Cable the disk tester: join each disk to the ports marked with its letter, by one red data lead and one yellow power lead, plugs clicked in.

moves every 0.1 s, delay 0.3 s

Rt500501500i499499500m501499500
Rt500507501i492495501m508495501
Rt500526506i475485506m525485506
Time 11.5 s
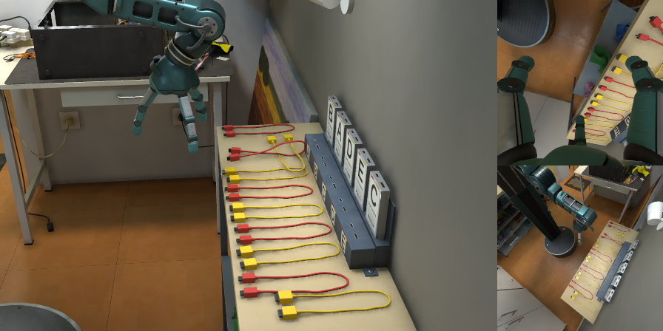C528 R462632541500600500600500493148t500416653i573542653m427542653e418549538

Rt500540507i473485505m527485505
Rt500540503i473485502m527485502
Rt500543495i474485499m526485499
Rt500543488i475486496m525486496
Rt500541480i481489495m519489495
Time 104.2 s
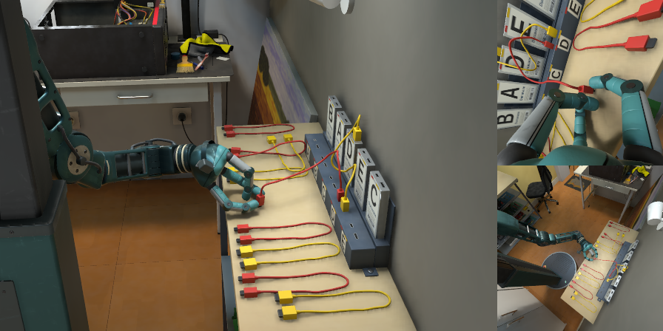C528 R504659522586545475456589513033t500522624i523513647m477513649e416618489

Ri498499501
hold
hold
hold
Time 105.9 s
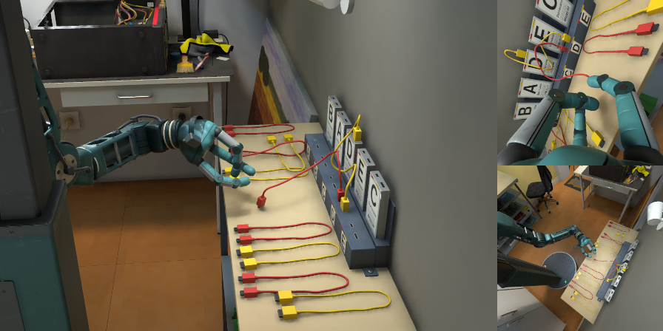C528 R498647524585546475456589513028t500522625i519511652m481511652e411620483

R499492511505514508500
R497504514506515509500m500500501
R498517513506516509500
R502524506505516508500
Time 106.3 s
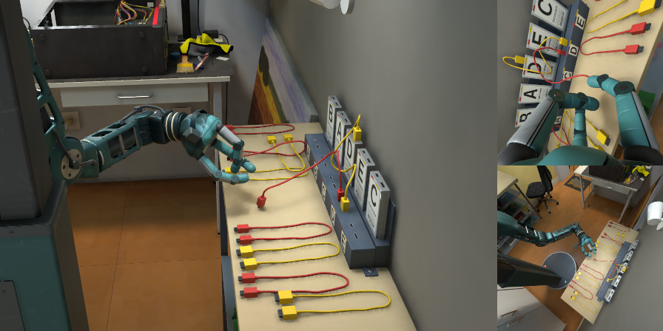C528 R498644524580551469453586521028t500522624i519511652m481511652e414619488

R507523499505516508500
R510518494506515509500
R510512493506514508500
R507508494504511506500
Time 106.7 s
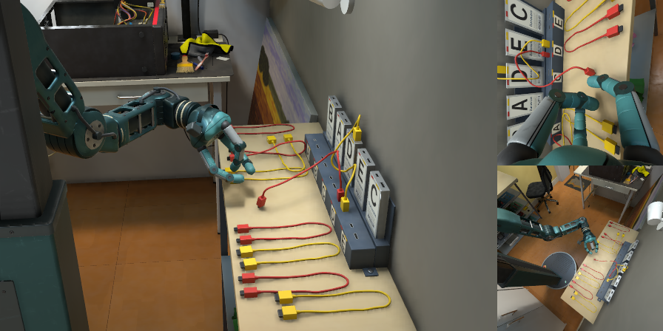C528 R497650529565563457450578539028t500522625i519511652m481511653e422612503

R504505496503507504500
R502502498
hold
hold
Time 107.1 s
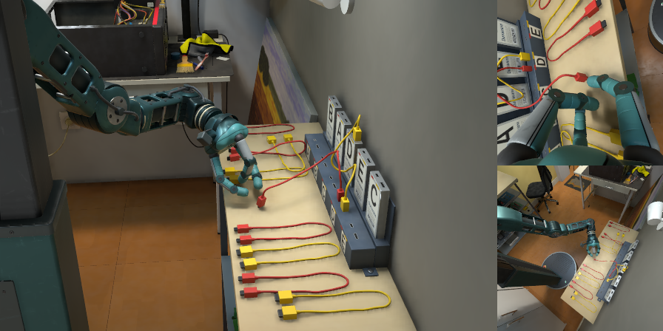C528 R500656526549572451452569554028t500522624i519511652m481511653e431604511

R503502496498500500500
R507504492497500499500
R508504491
R507503493
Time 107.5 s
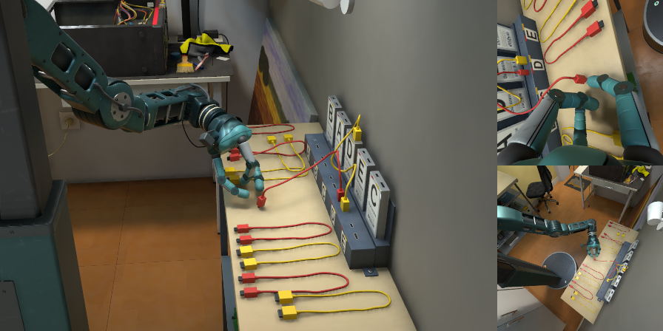C528 R501657525546574451452568556028t500522624i519511652m481511653e432603512

R505502495
R503501497
R501500498
hold
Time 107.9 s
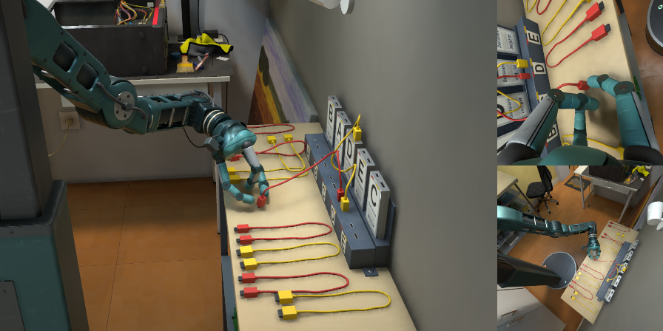C528 R504658522547572449453569554028t500522625i519511652m481511653e434603511

hold
hold
Ri491495500m509495500
Ri479488488m522487487
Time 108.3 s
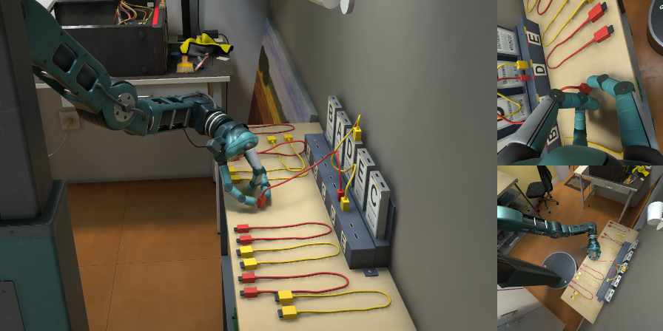C528 R504659521547572449453569554028t500522624i519511652m481511653e434603511

Ri478487487m522487487
Ri478488485m522487485
Ri479488485m521488485
hold
hold
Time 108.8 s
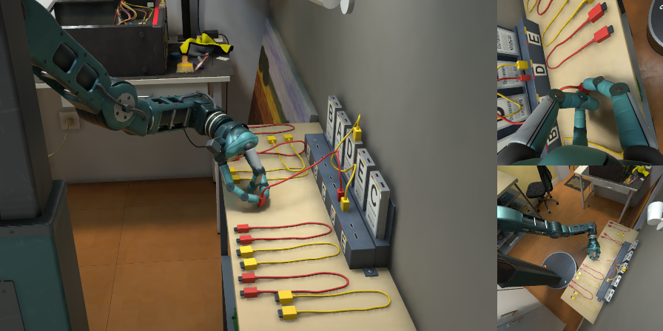C528 R504659521547572449453569554017t500522625i512507650m488507651e434603511

hold
hold
R501495501
R503488501499498500500
R508479502499493498500
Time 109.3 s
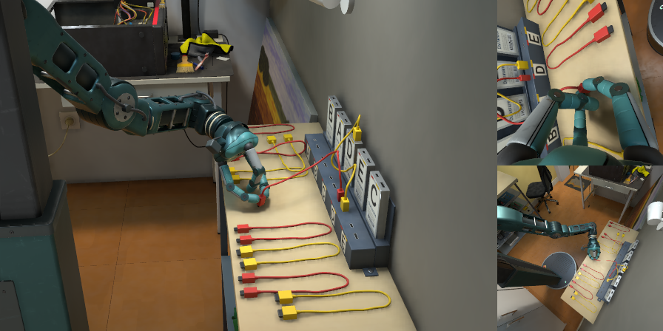C528 R504659521547572449453569554017t500522625i512507650m488507651e434603511

R513471503498487496500
R520466505498484495500
R525465507498483495500
R529466509498482494500
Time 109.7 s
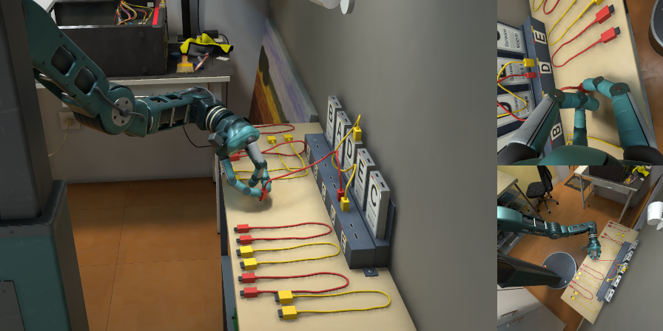C528 R506654522550571450451570552017t500522624i512507650m488507651e432606508

R530468509497482494500
R532469509497482494500
R533470509498482494500
R534473509498482495500
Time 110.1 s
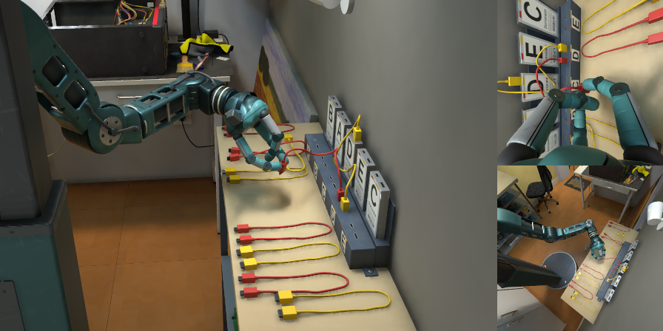C528 R516639525565566462445575537017t500522625i512507650m488507651e429611501

R535475509498482495500
R535478510499482495500
R534482509499482494500
R530490507498482494500
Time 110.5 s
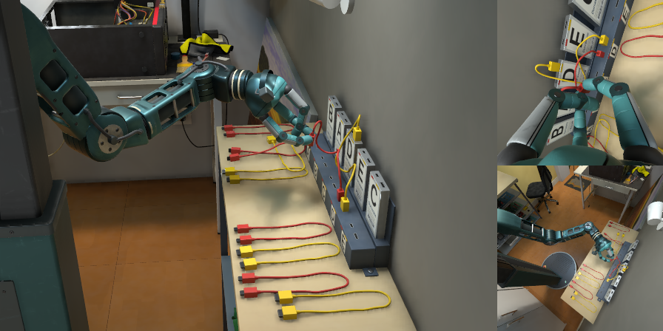C528 R531627529577560478444580519017t500522624i512507650m488507651e431612497

R524498505498483495500
R515504503499488496500
R508506501500493498500
hold
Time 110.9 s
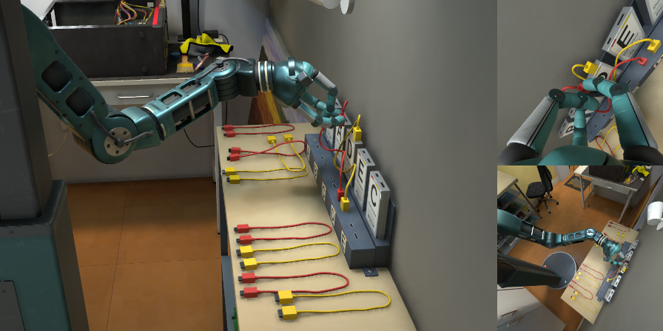C528 R545619533585553498447585503017t500522625i512507650m488507651e436611494

R500502500
hold
hold
R500501501493500500500
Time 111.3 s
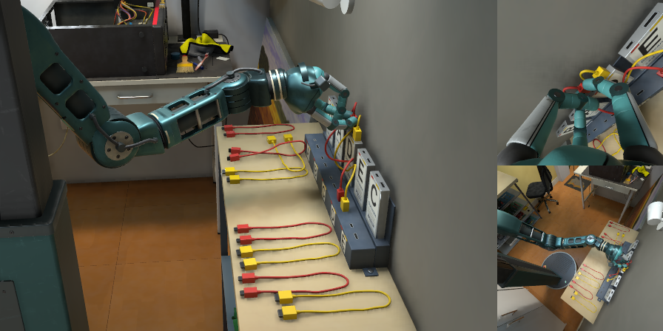C528 R550620534586550507450586495017t500522624i512507650m488507651e437611491

R499502502487500500500
R499503502490500500500
R500504501
R501503501502500500500
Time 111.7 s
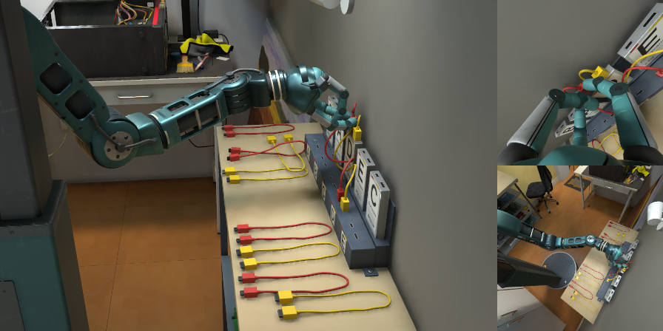C528 R550621534586551506450586493017t500522624i512507650m488507651e437611491

R501503501506500501500
R501502499510500501500
R501503498513500501500
R501505499
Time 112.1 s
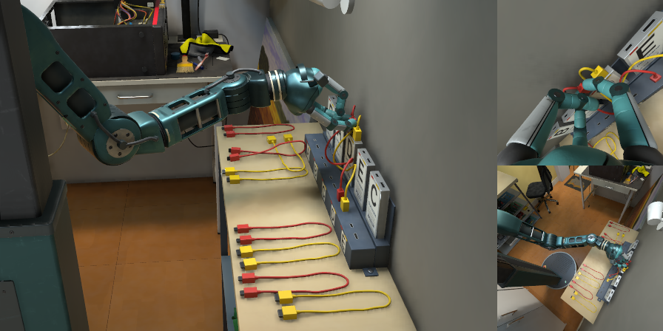C528 R550622534586551502450585486017t500522625i512507650m488507651e438610492

R501506500502500501500
R501508500498500501500
R502510500
R503512501498500501500
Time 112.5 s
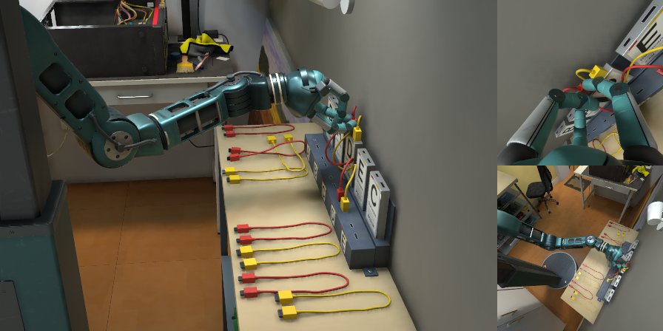C528 R550622534586551508449586498017t500522624i512507650m487507651e438611491

R504513500499500501500
hold
R503512500
R501512500
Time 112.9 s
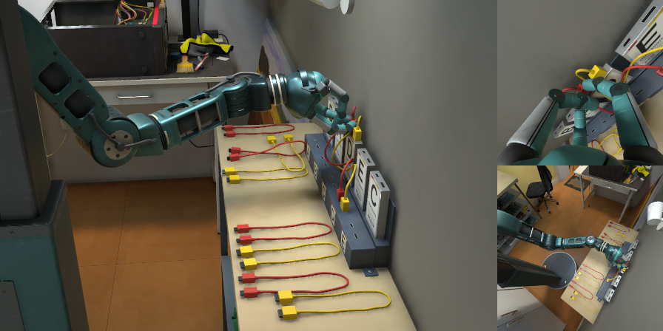C528 R550623534586550507450586496017t500522625i511507649m487507650e438611491

R500513500
R500513500
R501512500
R503512500
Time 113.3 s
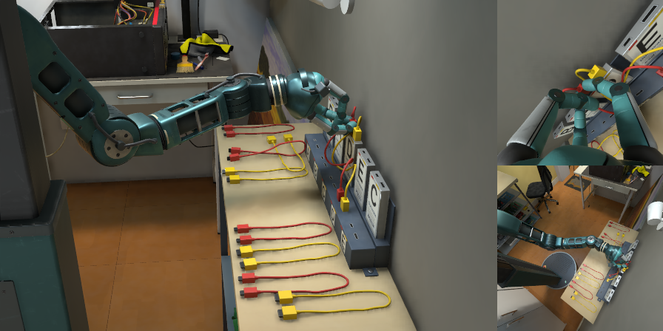C528 R550623534586550507450587496017t500522624i511507649m487507650e438611491

R504511500
R503509500
R502507500
R502505500
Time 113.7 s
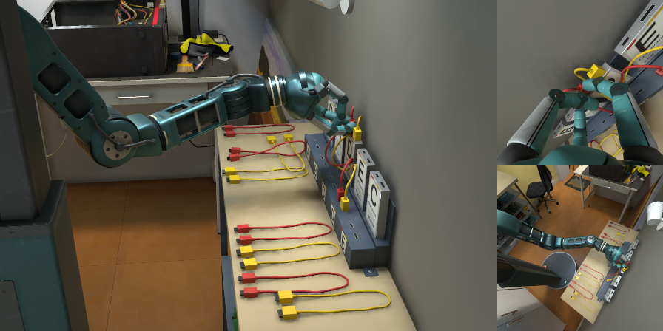C528 R550623534586550507450587496017t500522625i511507649m487507650e438611491

R501503500
hold
hold
hold
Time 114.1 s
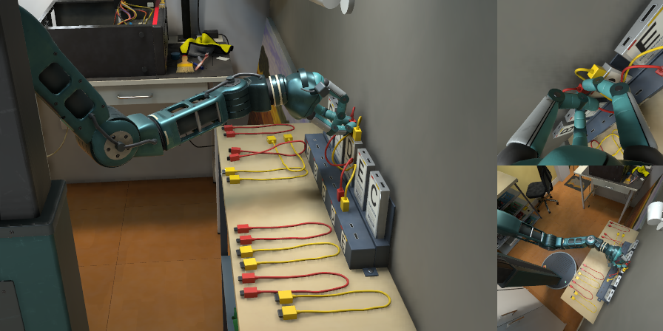C528 R550623534586551507449586496017t500522624i512507649m488507650e438611491

R501505500
R502507500
R503509500
R503511500
R504512500
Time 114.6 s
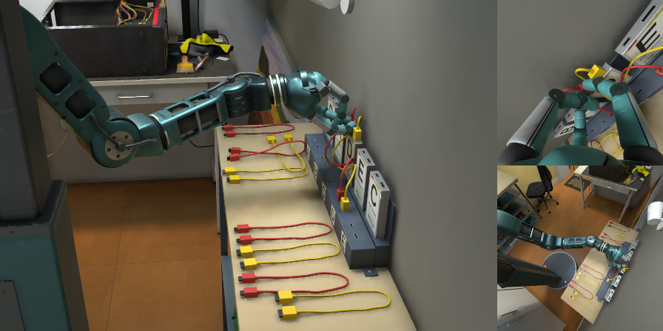C528 R550623534586551507449586496017t500522624i512507649m487507650e438611491

R503512500
R501512500
R499513500
hold
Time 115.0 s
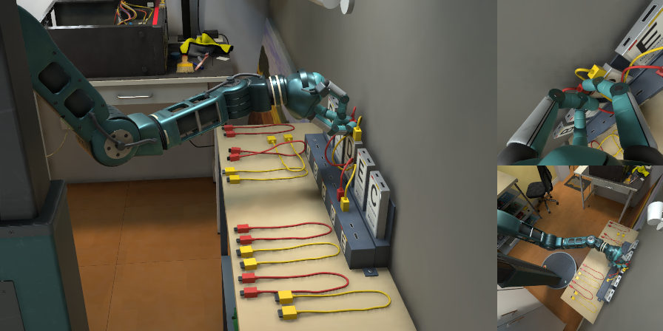C528 R550623534586550507450587496017t500522625i511507649m487507650e438610492

hold
R503511500
R505511500
R505511500
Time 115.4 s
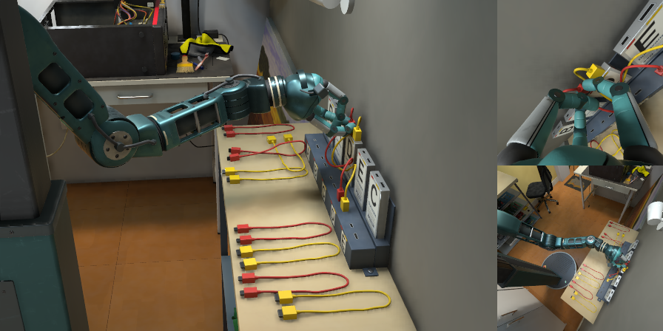C528 R550624534586550507450587496017t500522624i511507649m488507650e437611491

hold
R501511500
R499511500
hold
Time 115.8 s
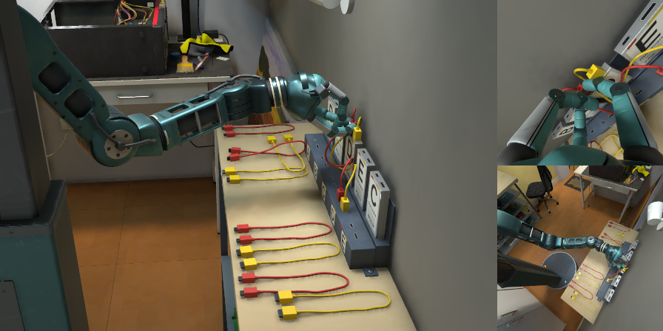C528 R550624534586550507450586496017t500522625i512507649m488507650e438611491

R500511500
R502512500
R504512500
hold
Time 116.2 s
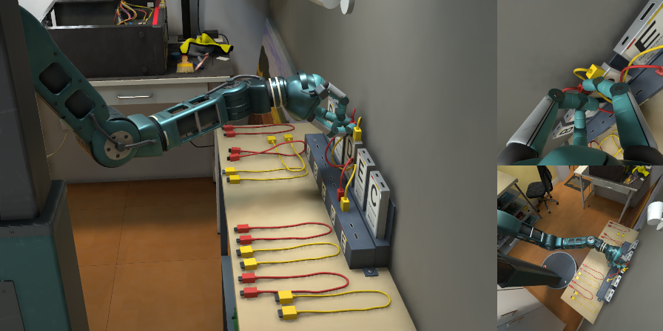C528 R550624534586550507450586496017t500522624i512507649m488507650e438611491

R504512500
R502512500
R501511500
R501509500
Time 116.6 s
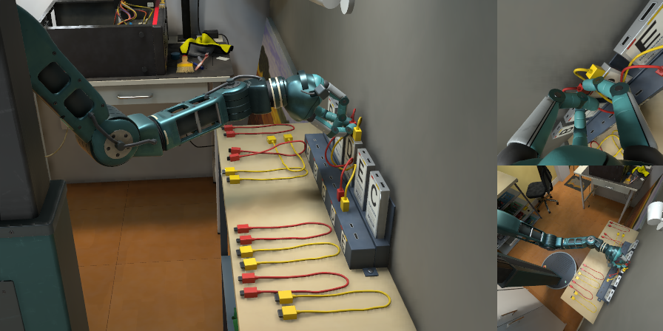C528 R550624534586550507450587496017t500522624i512507649m488507650e438611491

R501506500
R501503500
R500501500
R500500500
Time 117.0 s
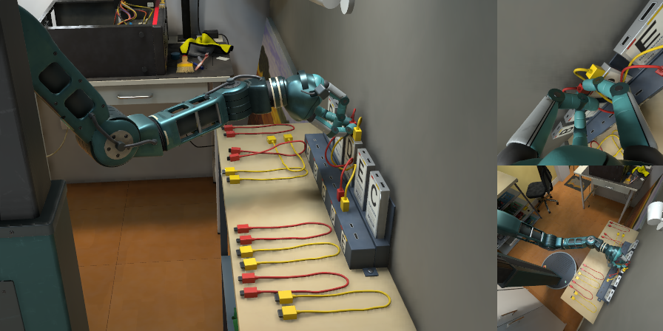C528 R550624534586550507450586496017t500522625i512507649m488507650e438611491

hold
hold
hold
Ri497498497m504498497
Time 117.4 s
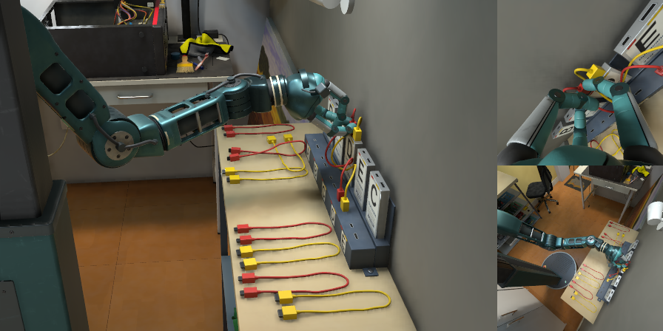C528 R550624534586551507449586496017t500522624i512507649m488507650e438611491

Ri510506499m488507499
Ri511506498m489506498
Ri511506498m489506497
Ri512507501m496502500
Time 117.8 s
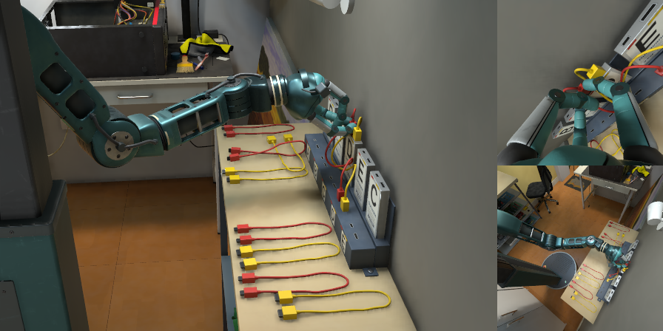C528 R550624534586551507449586496018t500522625i513507649m487508650e438611491

Ri509505505m501499502
Ri502501505m503498503
Ri494496504m503498502
Ri489494502
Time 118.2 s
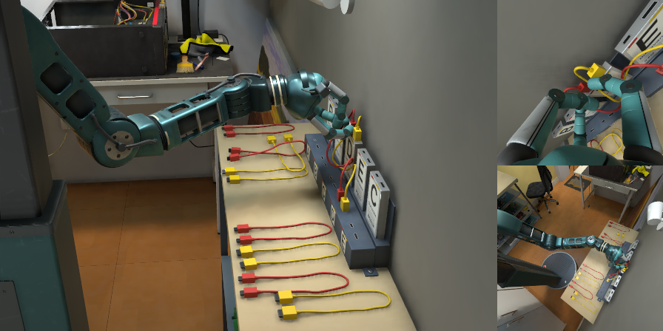C528 R550624534585551507449586496031t500522624i520511645m477513647e438611491

Ri489494501
hold
R501500501i498499500
Ri504503499
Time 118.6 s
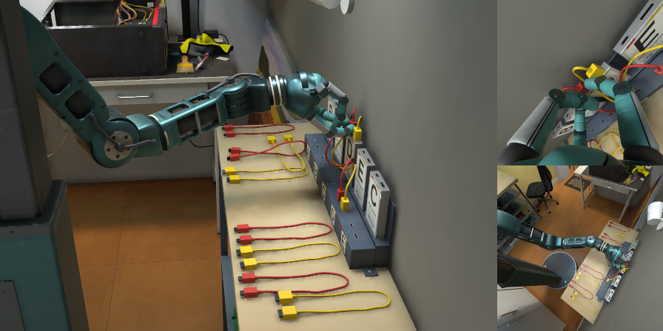C528 R550624534585551507449586496023t500522625i513508650m481511650e437611491

R501500502i511506498
R496498500i511506498
R488496497500500501500i511506497
R477494493501501504500i509505499
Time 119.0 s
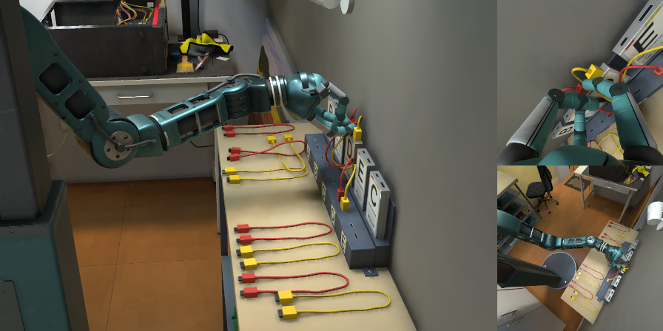C528 R550624534585551507449586496022t500522624i512507649m481511650e437611491

R467494489502502509500i500500503m500500501
R460498483503502514500i493496504m500500502
R458503479504502517500i491495503
R458508477504502519500i494497502
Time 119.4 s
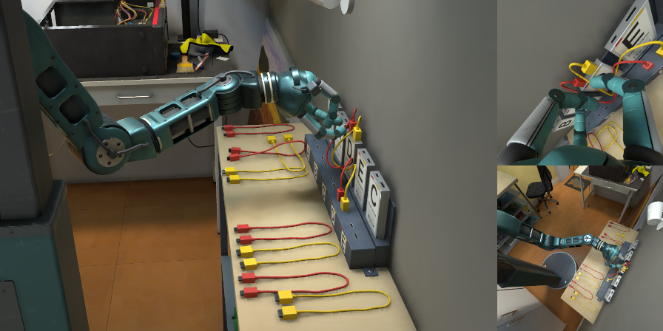C528 R543623532583555507445584497031t500522624i524514647m481511650e434613489

R460512476503503520500
R463513475503503520500i499499501
R466513476504503519500
R472511480504503519500
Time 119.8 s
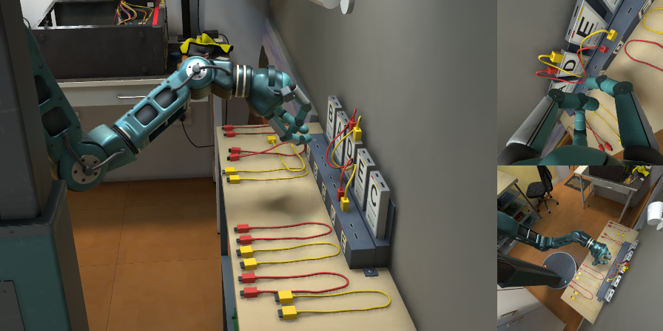C528 R525625523568573508427568504026t500522625i517510651m481511652e424618483

R479508484504503519500
R487504489503503517500
R492503494502502513500
R497502498501501507500
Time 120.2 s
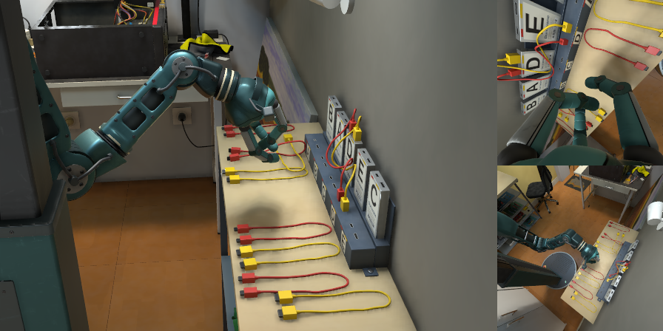C528 R511630514546588511411545510025t500522624i516509652m481511652e420620478

R499500499
R499500499500500501500
hold
hold
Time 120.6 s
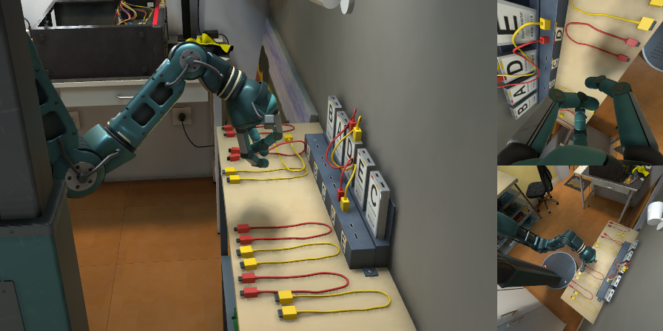C528 R507631512532594513406531513025t500522625i516509652m481511652e424619479

B499500500
B492500500
B480500500
B465500500
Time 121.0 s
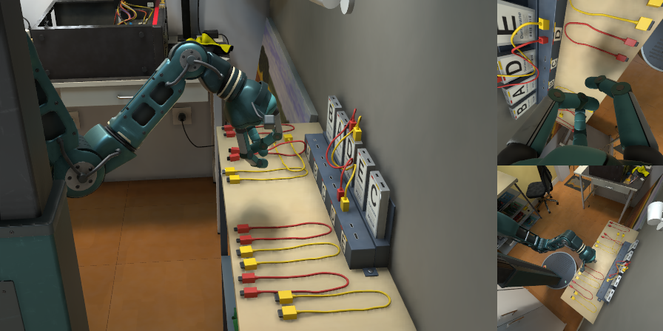C528 R507631512532594513406530513025t500522624i516509652m481511652e424618479

B453500500
B444500500
B439500500
B437500500
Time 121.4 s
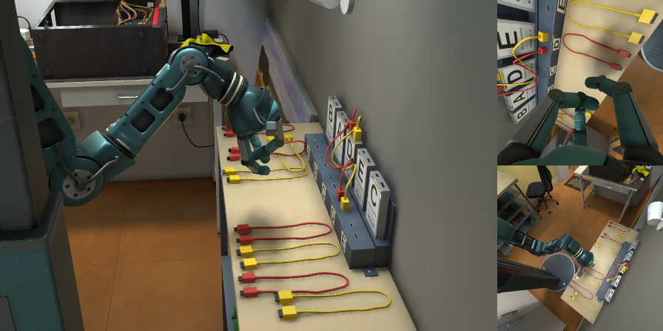C528 R508632503532594513406530513025t500522625i516509652m481511652e425618472

R500500501 B440500500
B447500500
B457500500
B469500500
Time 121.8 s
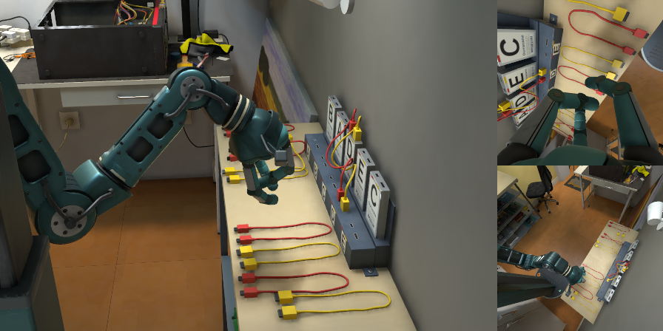C528 R511631476532594513406530513025t500522624i516509652m481511652e427618447

B484500500
hold
hold
hold
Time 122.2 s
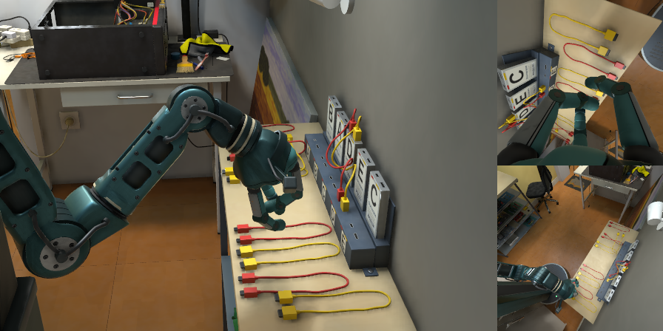C528 R512631459532594514406530513025t500522624i516509652m481511652e429618428

hold
hold
hold
hold
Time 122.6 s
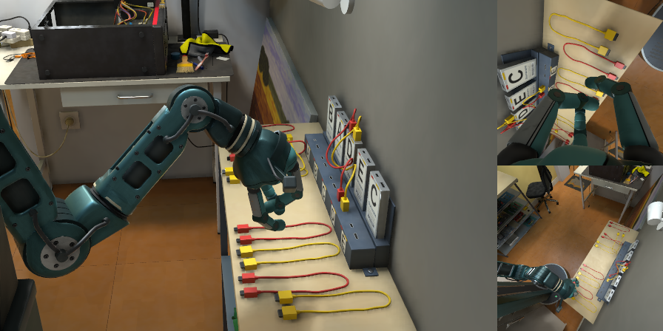C528 R512631460532594513406530513025t500522625i516509652m481511652e429618427

hold
hold
hold
R500502498499499504500
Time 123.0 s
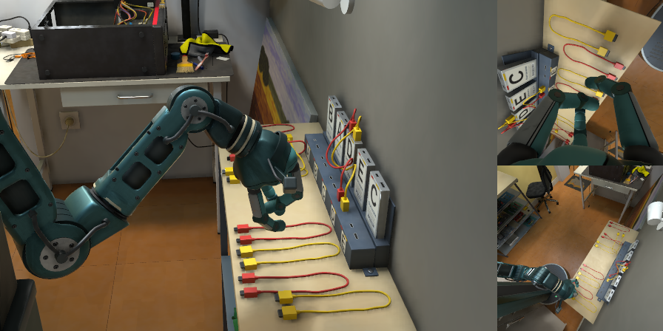C528 R512631460532594513406530513025t500522624i516509652m481511652e429618427

R499505498498498508500
R497510496498497513500
R494515495497496515500
R492517493497495516500
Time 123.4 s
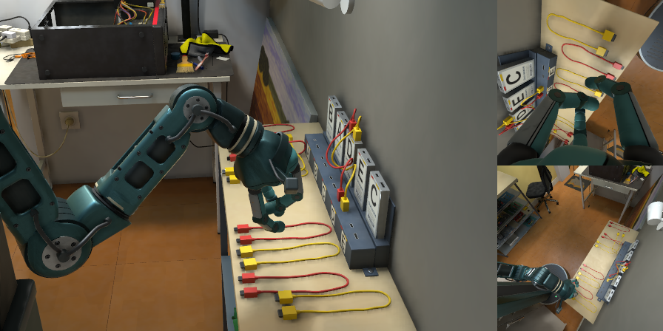C528 R512632459528595513404527512025t500522625i516509652m481511652e430618427

R490518492497495517500
R490519492497495517500
R491521493497496516500
R493523494496496516500
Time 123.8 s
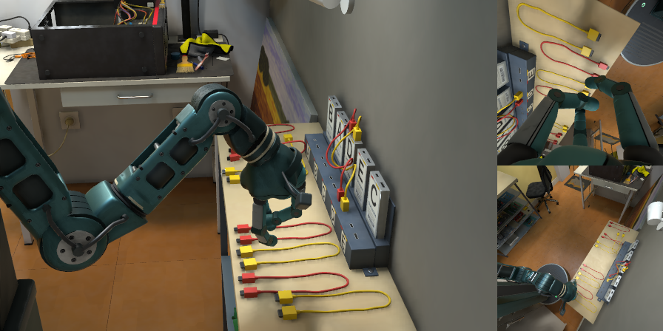C528 R509638457506599510400506506025t500522624i516509652m481511652e436616428

R494524495496495517500
R496523496497495516500
R498522497497496516500
R500520500497496516500
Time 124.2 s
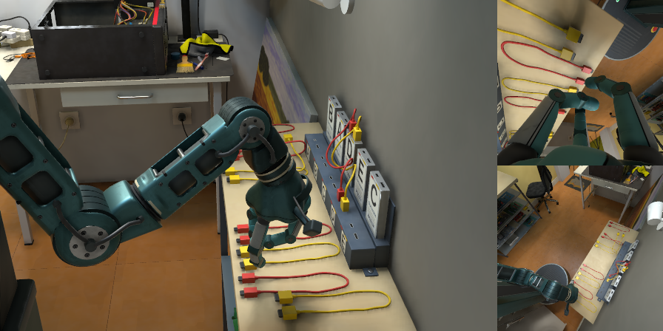C528 R504648454481598505402481499025t500522625i516509652m481511652e441614428

R501516501497496515500
R501511500498497511500
R500506500499498507500
hold
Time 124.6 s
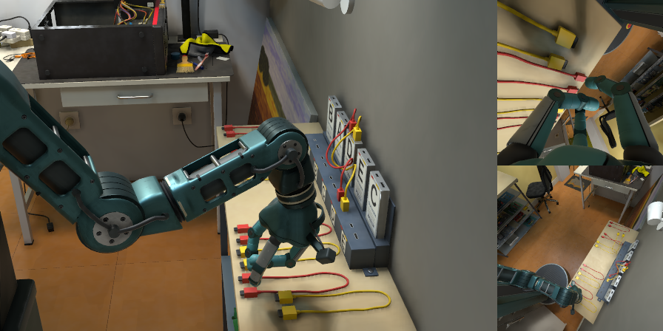C528 R503657453458591499409458494025t500522624i516509652m481511652e449610430

hold
R500500500
hold
Ri503502501
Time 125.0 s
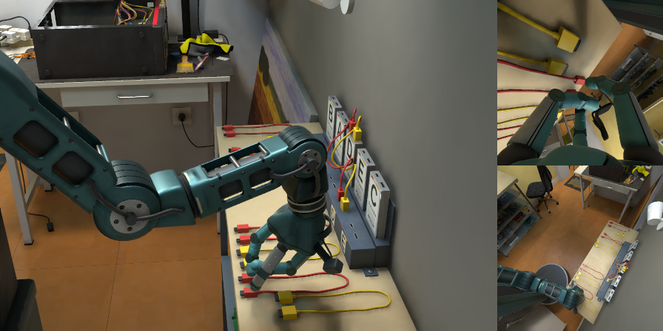C528 R503659453450586496414450493025t500522624i516509652m481511652e455606431

hold
hold
Ri501501500
hold
hold
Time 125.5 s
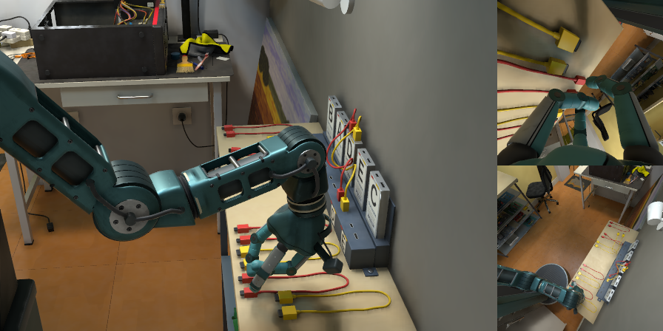C528 R503659453450587496414450493026t500522625i517510653m481511652e454606431

hold
hold
hold
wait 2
R500507501
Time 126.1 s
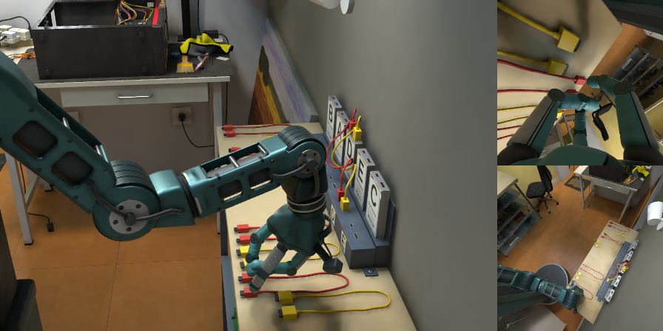C528 R503659453450587496414450493027t500522625i519511653m481511652e454606431

R500513501501500500500
R500514501
R500510500
R500507500
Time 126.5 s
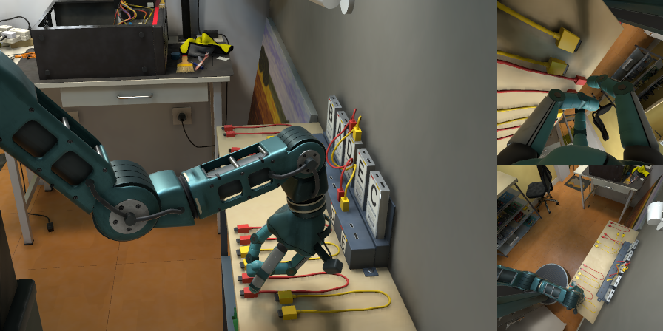C528 R503660453450587496414450493027t500522624i519511653m481511652e454606431

R499504500
R500502500
hold
hold
